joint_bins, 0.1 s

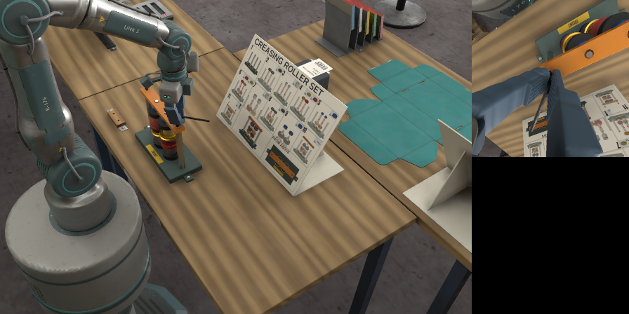R joints 5 -6 133 0 53 50, 344 -28 207, -1 1 -100, 83 56 -1, 4. Torso joints 158. Base. Camera -264 -873 1111, 49 50 -71, 71 -70 0

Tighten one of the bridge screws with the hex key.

128 128 128 127 128 171 0 128 128 128 128
